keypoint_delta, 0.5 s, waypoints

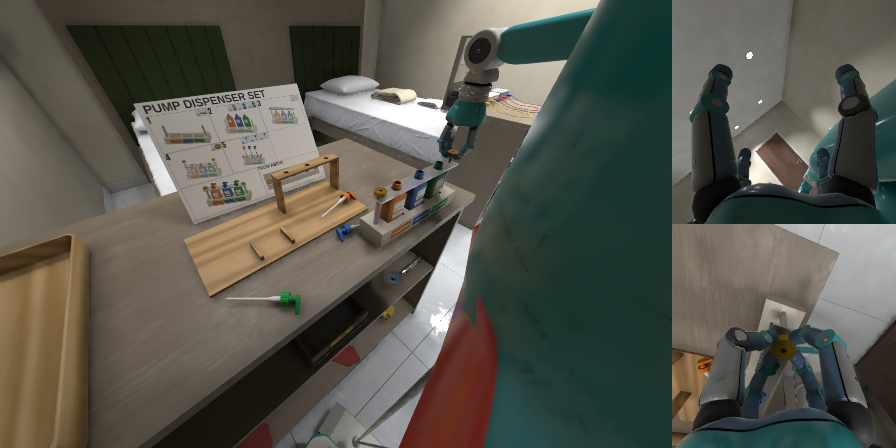R 307 248 564, 1 100 0, 21 0 -98, 21, tips 0 -17 121, 17 0 122, 0 17 121, -17 0 121. L -185 -282 -72, 81 -57 -12, -3 17 -98, 126, tips 0 73 123, 73 0 123, 0 -73 123, -73 0 123. Base. Head -52 41. Camera 1178, 0 66 75, 100 0 0

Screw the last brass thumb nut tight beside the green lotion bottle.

R500508500504500485497500513t500518489i474499483m501473482r527499483 L499500500501500500501500500 B500500500 E501500
